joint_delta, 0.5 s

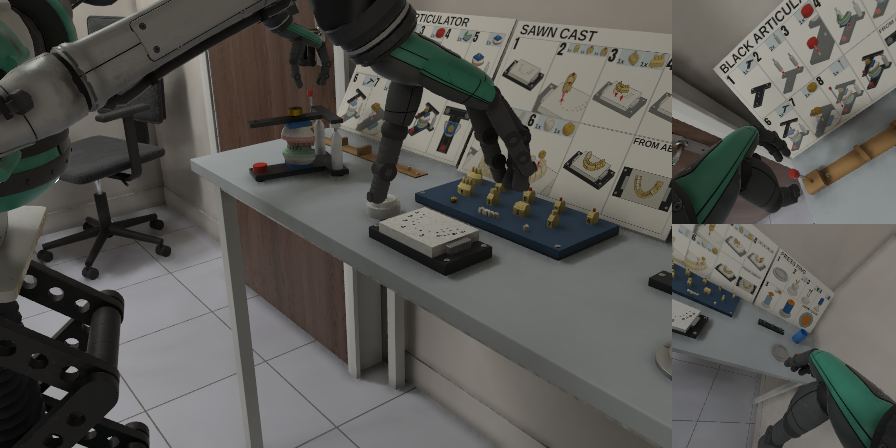R joints 83 87 -54 113 -100 75 -154, 496 -385 227, 1 0 -100, 100 0 1, 96, tips 15 -12 123, 21 106 124, 4 106 125, -13 107 122, -28 104 102. L joints -36 117 24 65 113 -41 10, 588 592 129, -1 -2 -100, -94 -34 1, 41, tips 15 -19 125, 24 -74 125, 6 -75 126, -10 -41 66, -21 -40 59. Torso joints 211. Base. Camera 276 -902 428, 21 89 -39, 97 -25 -5

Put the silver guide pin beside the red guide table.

Rt500500500 L483500503496503513496490t500494500i500505500m500505500r500500499l500500500 B500500500
